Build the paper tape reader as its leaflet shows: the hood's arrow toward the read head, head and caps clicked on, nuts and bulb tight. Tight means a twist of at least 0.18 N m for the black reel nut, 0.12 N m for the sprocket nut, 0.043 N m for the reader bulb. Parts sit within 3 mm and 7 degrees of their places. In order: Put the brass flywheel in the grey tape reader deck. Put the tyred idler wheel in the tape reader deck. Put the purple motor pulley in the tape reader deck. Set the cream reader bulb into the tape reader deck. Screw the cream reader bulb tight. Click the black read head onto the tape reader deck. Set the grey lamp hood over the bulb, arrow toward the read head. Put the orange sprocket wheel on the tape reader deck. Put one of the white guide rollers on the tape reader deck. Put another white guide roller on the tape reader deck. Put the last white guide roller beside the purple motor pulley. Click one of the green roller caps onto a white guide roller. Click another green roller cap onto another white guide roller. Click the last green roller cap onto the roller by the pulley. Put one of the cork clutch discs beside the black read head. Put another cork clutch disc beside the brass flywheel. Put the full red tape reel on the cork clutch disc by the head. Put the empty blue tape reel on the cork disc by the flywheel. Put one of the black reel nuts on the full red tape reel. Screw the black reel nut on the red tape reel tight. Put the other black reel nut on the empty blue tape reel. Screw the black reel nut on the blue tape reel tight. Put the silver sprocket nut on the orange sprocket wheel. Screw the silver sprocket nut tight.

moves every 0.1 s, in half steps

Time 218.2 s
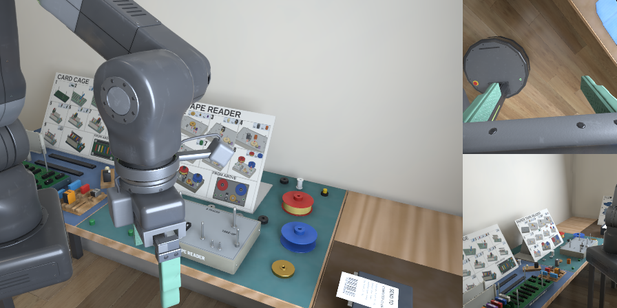C526 R476585340500600500546500411110e419472389

R499498502500500500462
R507506514500498500500
R520518532500496500500
R537532553500492500500
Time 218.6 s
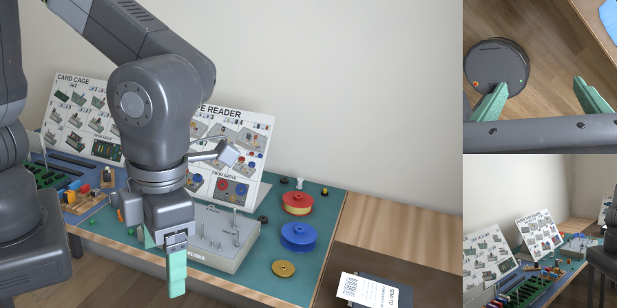C526 R479587345500600500548500412078e421472390

R549544571500488500500
R557552583500486500500
R561554589501482498500
R561554589501480498500
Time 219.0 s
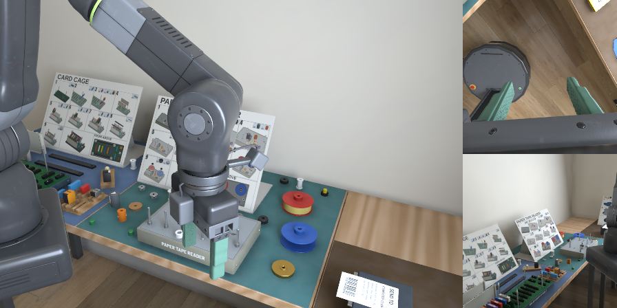C526 R490597360500600500556500417072e431476394

R561554589501478498500
R561554589500476500500
R561554589500476500500
R561554589501476498500
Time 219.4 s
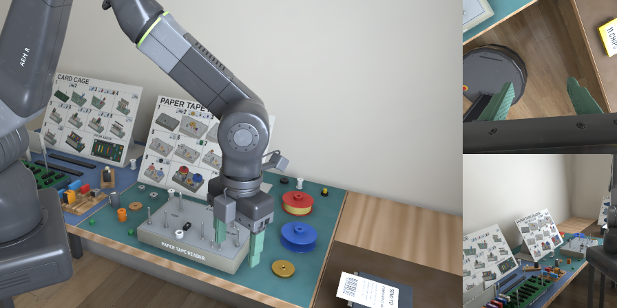C526 R506611381499600499571500430072e445483401

R559554588501476498500
R562554587501476498500
R562554587501476498500
R560556587501478498500
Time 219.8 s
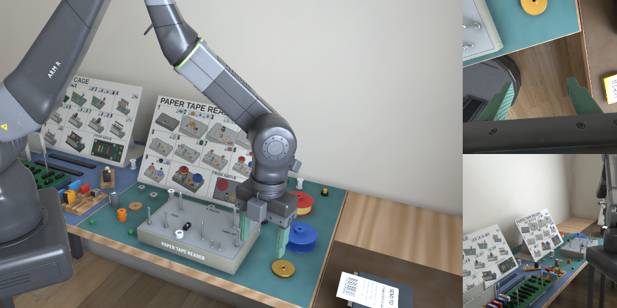C526 R520623400500600499582500443072e458493411

R558558586501480498500
R555562582501482498500
R553566577502484501500
R545566565502486501500
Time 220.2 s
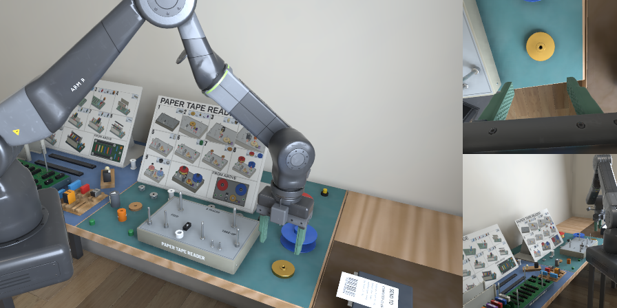C526 R532637417499600500589501455072e470507421

R534562550501490498500
R522552532
R511538515
R502522505
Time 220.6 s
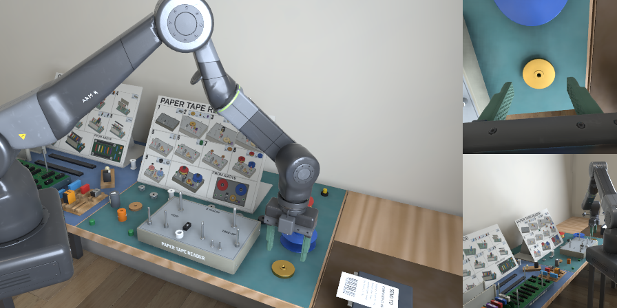C526 R536648423500600500590500457072e476517427

R499508502
R497500501
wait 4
R496496500
hold
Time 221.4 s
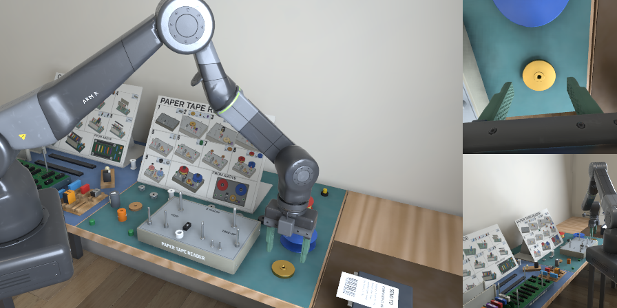C526 R536648423500600500590500457072e477518427

hold
hold
R497512497
R495526496
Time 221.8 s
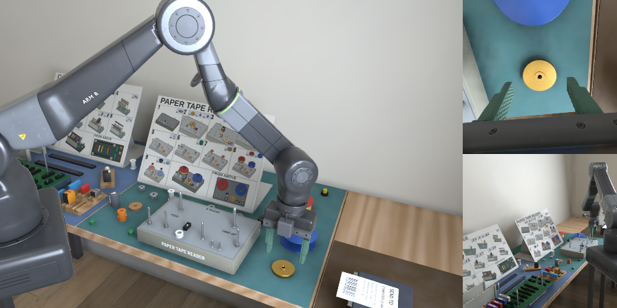C526 R536650423500600500590500457072e477519427

R496532499
R498530499
R498518499
hold
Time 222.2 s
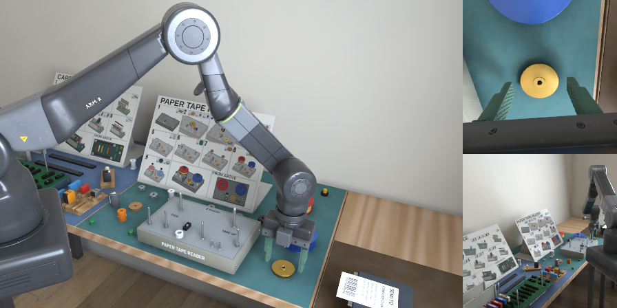C526 R536655423500600500590500457072e479523427

R497498501
hold
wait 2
R498514499
R498526499500498500460
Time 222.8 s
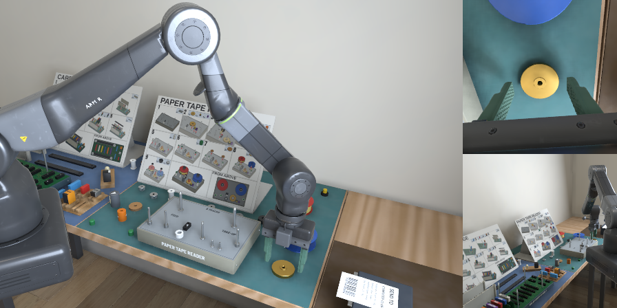C526 R536656423500600500590500457072e480524427

R498522499500498500460
R497506501500500500460
R497498501500502500460
R497498501500500500490
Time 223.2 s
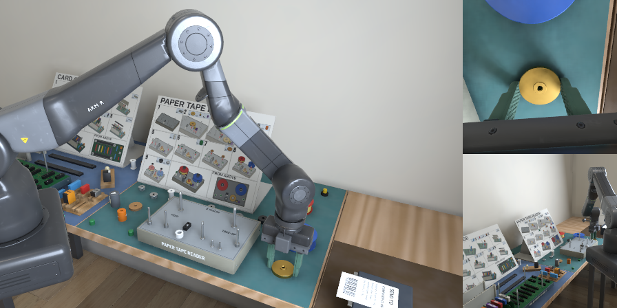C526 R536659423500600500591500458054e481526427

R498498499500500500490
R498498499500500500490
hold
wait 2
R497470501
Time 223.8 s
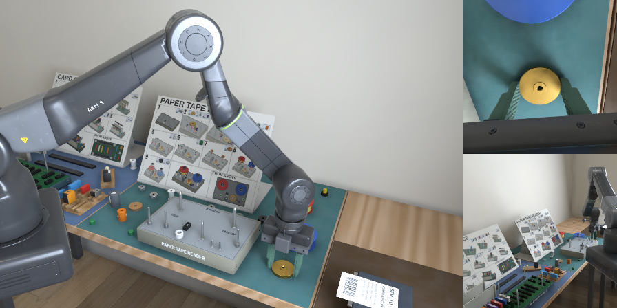C526 R536659423500600500591500458054e481526427

R497438501
R495402502
R485386505
R455390514500496500500
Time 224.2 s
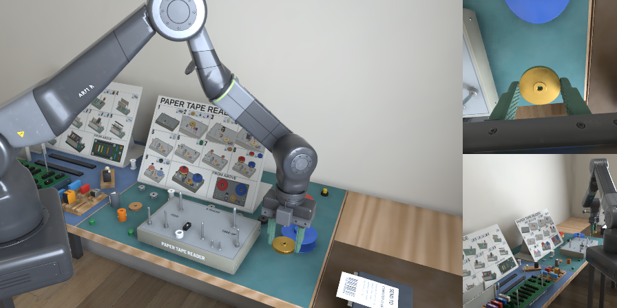C526 R533638423500600500591500458054e473513426

R422410523500492500500
R397440532500490500500
R382466537500488500500
R375486538499486502500
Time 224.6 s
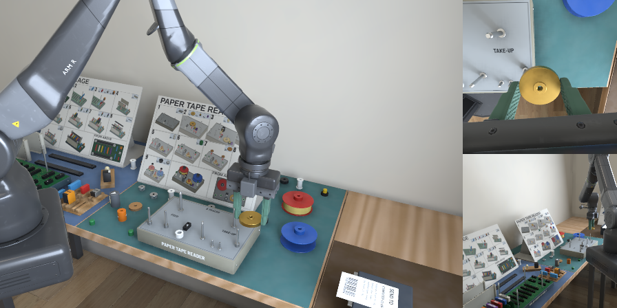C526 R511627430501600500594500466054e458495429

R377496537499484502500
R392502532500488500500
R408504526502492501500
R434508519502494501500
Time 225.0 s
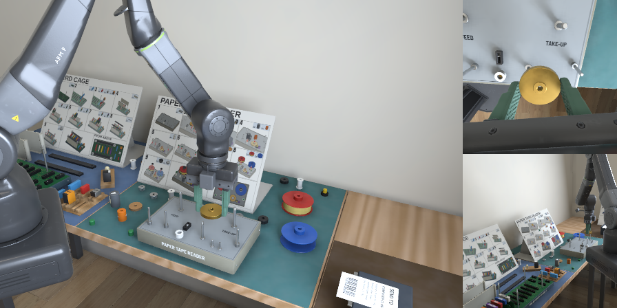C526 R489628437500600500596500473054e447488434

R456510513
R478508506
R491504501
hold
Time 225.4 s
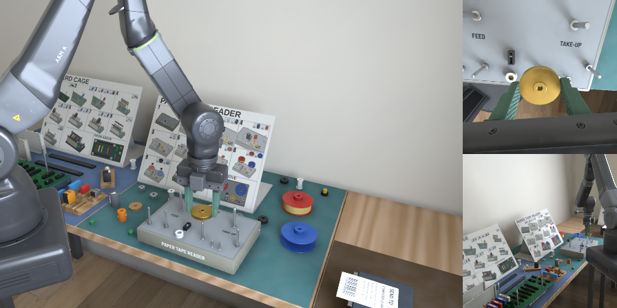C526 R485630438500600500597500474054e445488436

hold
R500498500
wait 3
R499500497
R499506497
R499508497
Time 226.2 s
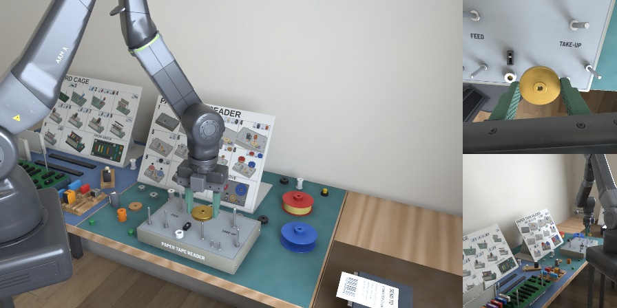C526 R486631438500600500597500474054e446489437

R497510497
R497510497
R499510497
R498508499
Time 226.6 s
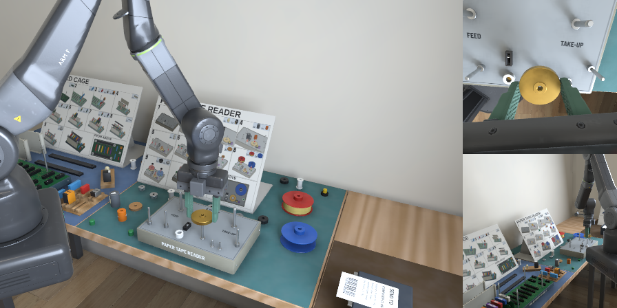C526 R486634438500600500597500474054e448490437

R498508499
R498508499
R498508499
R498508499
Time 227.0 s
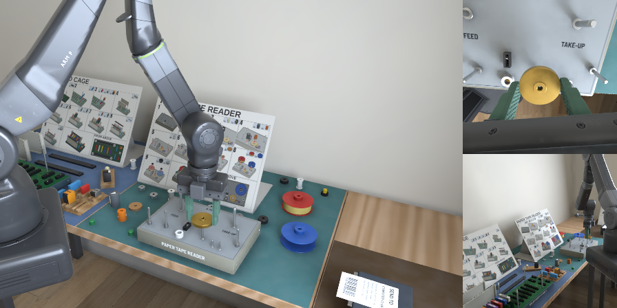C526 R486636438500600500597500474054e450492438

R498510499
R498510499
R498508499
R498508499
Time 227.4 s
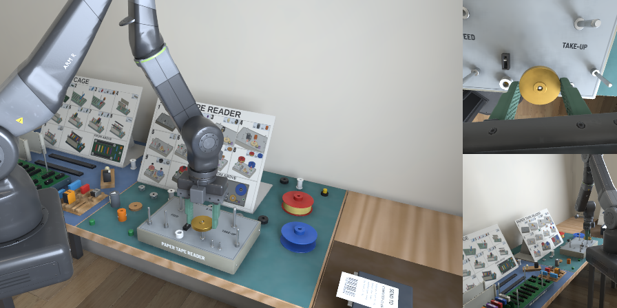C526 R486638438500600500597500474054e451493439

R498508499
R498510499
R498508499
R498508499
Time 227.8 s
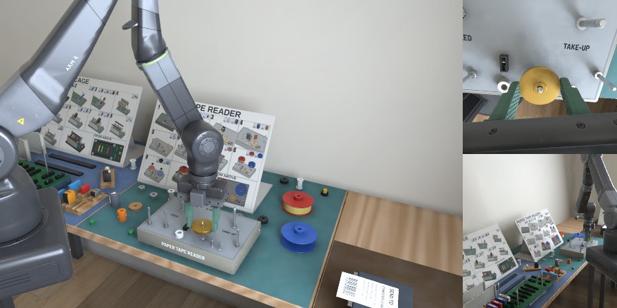C526 R486641438500600500597500474054e453495440

R498508499
R498510499
R498510499
R498508499
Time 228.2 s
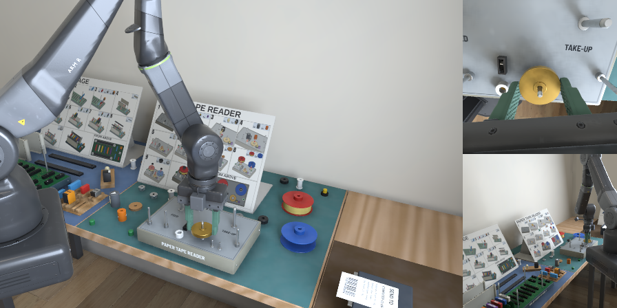C526 R486643438500600500597500474054e455497441

R498508499
R498508499
R498510499
R498510499
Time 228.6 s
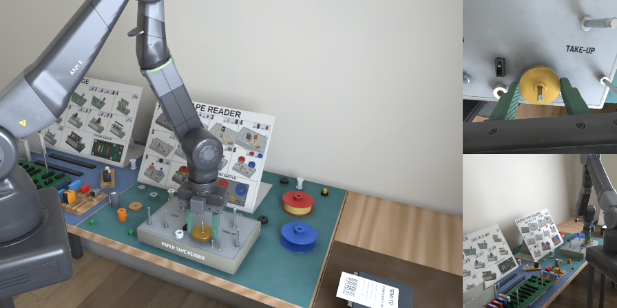C526 R486646438500600500597500474054e456499441

R498508499
R498508499
R498506499
hold
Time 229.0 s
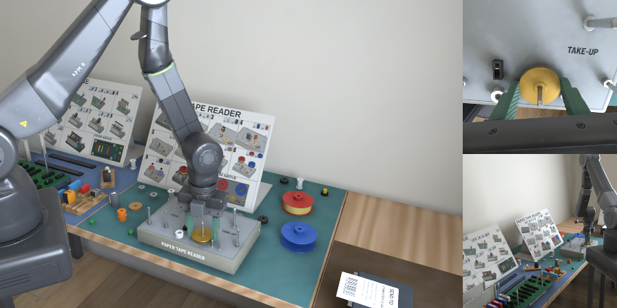C526 R486648438500600500597500474054e458501442

hold
R498498499500500500511
hold
hold
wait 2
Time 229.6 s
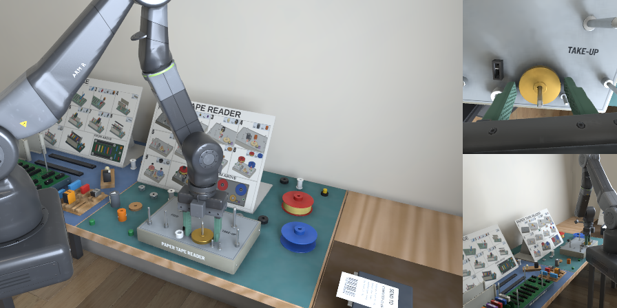C526 R486648438500600500597500474065e458501442

hold
hold
R500480500
R500454500
R498422499
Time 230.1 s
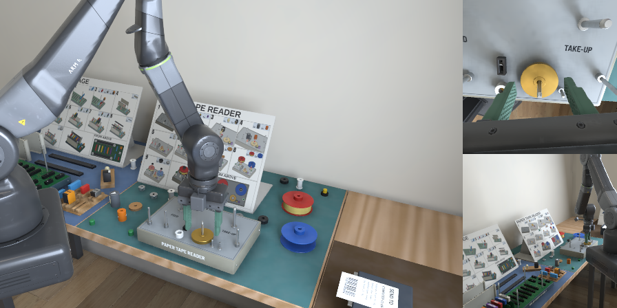C526 R486641438500600500597500474065e455497441

R498398499
R498384499
R498378499
R500376500
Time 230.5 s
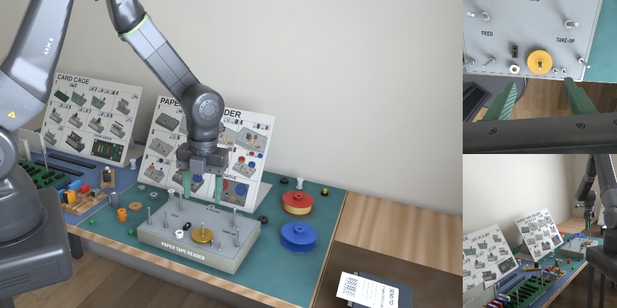C526 R486616438500600500597500474065e438482432

R499378502
R503388520
R509398549499502502500
R517422580499504502500
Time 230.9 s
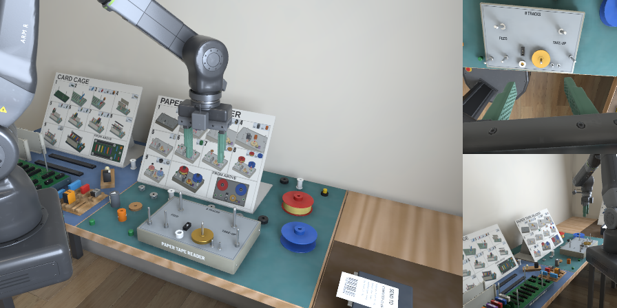C526 R486595443500600500596500474065e422473426

R522446601500504500500
R526468614500504500500
R526480618500506500500
R525488620500506500500
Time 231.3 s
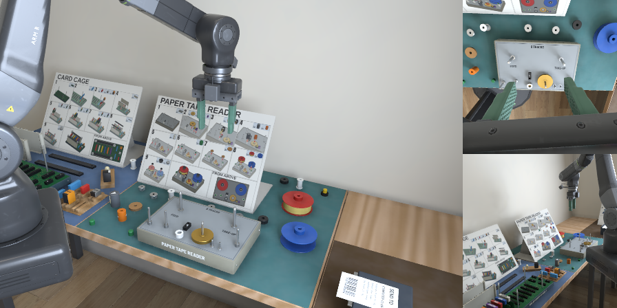C526 R493586469500600499595500469065e423475434

R523494619500506500500
R524498617502506501500
R526498618503506499500
R526498618503506499500
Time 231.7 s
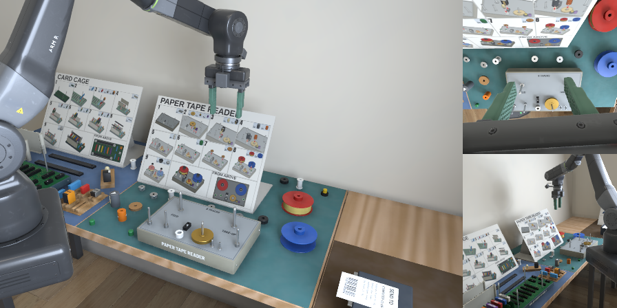C526 R499586495500600500594500465065e429483448

R524500617500506500500
R525500616500506500500
R525500616503506499500
R525498616503506499500
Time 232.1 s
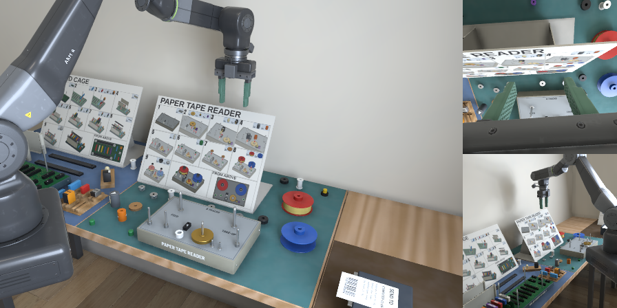C526 R504586521500600500592500461065e435496464

R524498613
R522498601500504500500
R520498585
R514498562503502499500
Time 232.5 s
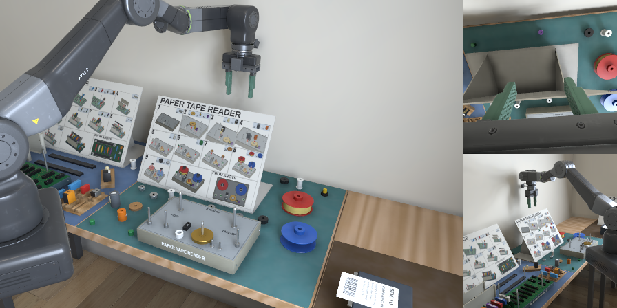C526 R509586542499600499591500459065e441514478

R508498540
R505496519
hold
hold
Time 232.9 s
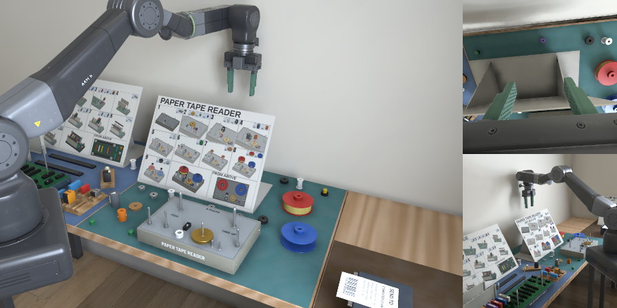C526 R510586546500600500591500458065e442521483

R499498497
hold
R500498496
R502498494 B501500501
R504496491500502500500 B501499503
R504498489 B501499505
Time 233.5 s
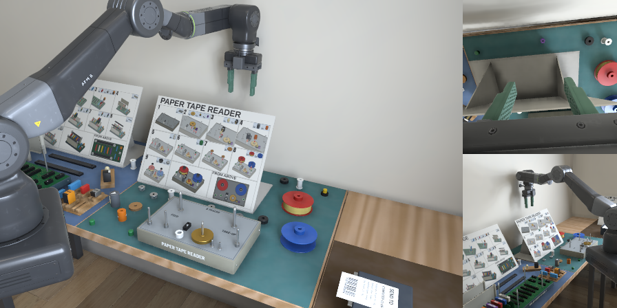C526 R510586546500600500591500458065e443521483

R506498485500502500500 B502499506
R507498483500504500500 B503498507
R510498480 B503498509
R512498477500504500500 B503498510
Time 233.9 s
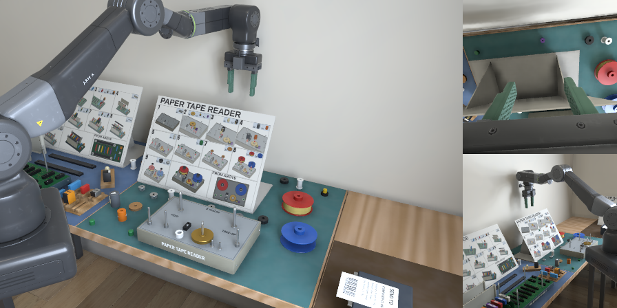C526 R510586546500600500591500458065e443519482

R512496477501504498500 B504498511
R514498475500506500500 B505497513
R517498473500506500500 B505496514
R517500468500506500500 B505496515
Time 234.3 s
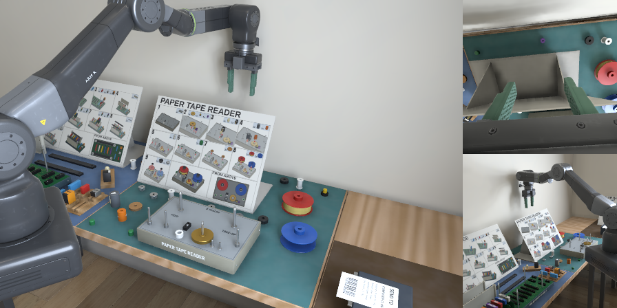C526 R510586546500600499591500458065e444517482

R518496466500506500500 B505497516
R518496466500506500500 B506497517
R520498465500508500500 B507496518
R522498461502508501500 B507495519
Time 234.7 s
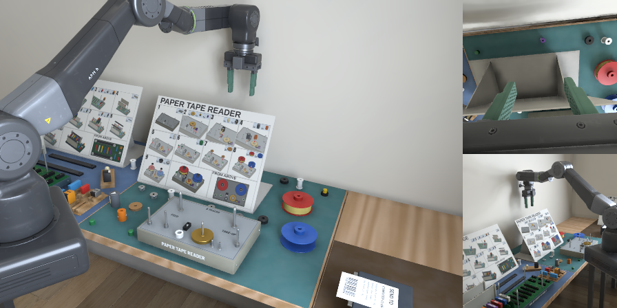C526 R510586546500600499591500458065e444514482

R523500458500508500500 B507495520
R524496456500508500500 B507495521
R525496458501508498500 B507496522
R526498457500510500500 B508496522
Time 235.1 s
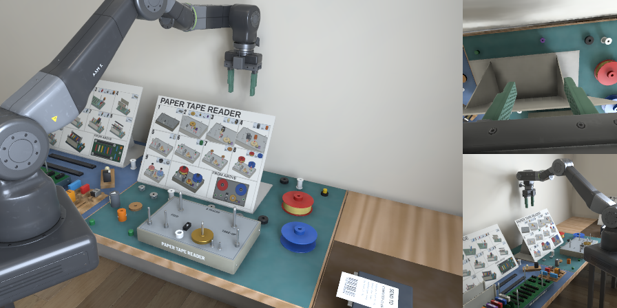C526 R510586545500600500591500458065e445511481

R524498456500510500500 B508495523
R527498455500510500500 B508494524
R528498451500510500500 B508494524
R528498451500510500500 B509495524
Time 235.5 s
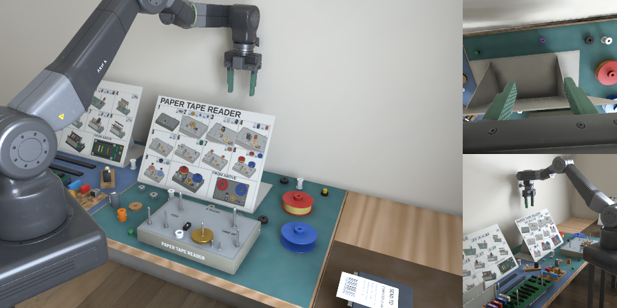C526 R510586545500600500591500458065e446507481

R528498451500510500500 B509495524
R528498453500508500500 B509495525
R528498451500510500500 B509494525
R528498451500510500500 B509494525
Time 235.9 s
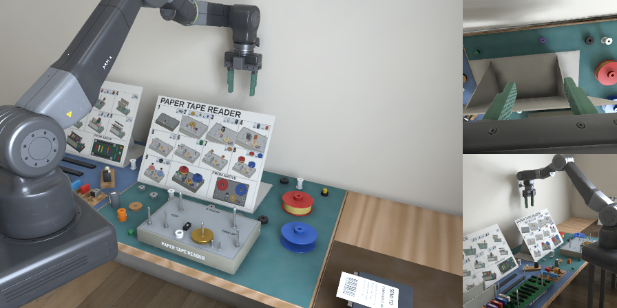C526 R510586545500600500591500458065e448504481

R530498452500510500500 B508494525
R528498453500510500500 B508495525
R526498452500510500500 B509495525
R528498453501510498500 B509495525
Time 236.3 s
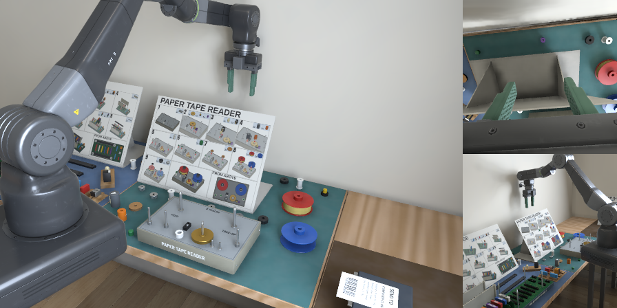C526 R510586545499600500591501458065e449501481

R529500454498510499500 B509494524
R528498453498510499500 B508495524
R527498455500508500500 B508495523
R523498458500508500500 B508495522
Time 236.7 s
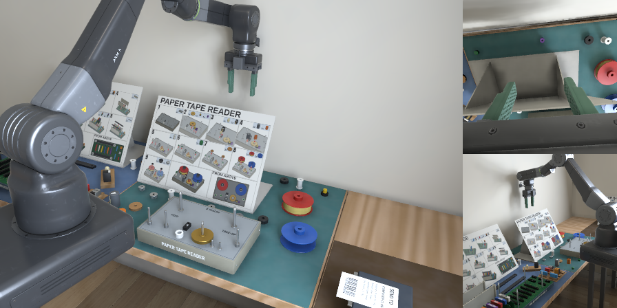C526 R510586545500600500591500458065e450498481

R525498458500508500500 B508495522
R525498458500508500500 B507495522
R523498460500508500500 B507495521
R519498462500508500500 B507496519
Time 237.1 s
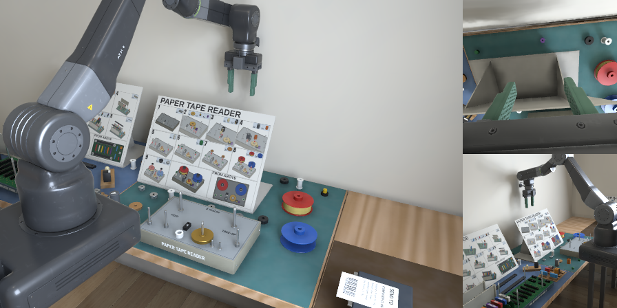C526 R510586545500600500591500459065e451495481

R520500465500508500500 B507496518
R520498467500508500500 B506496517
R518498466500508500500 B505496517
R516498470501506498500 B505497516
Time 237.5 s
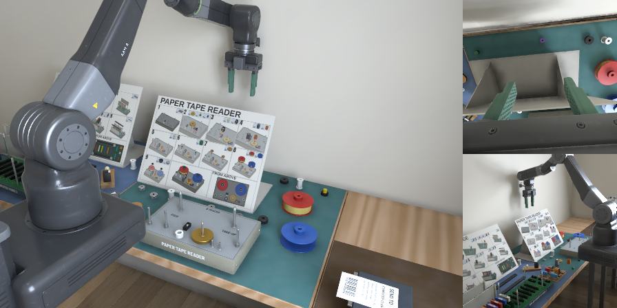C526 R510586545499600500591501458065e452493481

R515498474501504498500 B505497514
R514498475500504500500 B505497513
R514498475500506500500 B504497512
R511498478 B504498511
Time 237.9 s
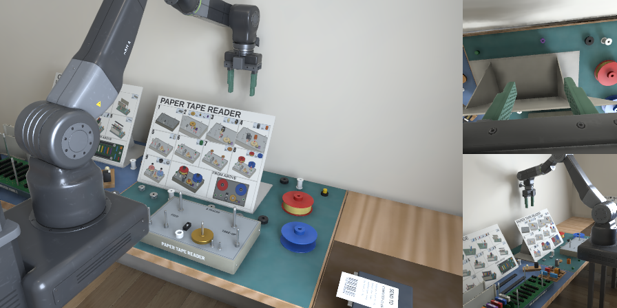C526 R510586545500600500591500458065e452492482

R507498481500504500500 B503498509
R508498486 B503498508
R507500488500502500500 B502498506
R504498489500502500500 B502499505
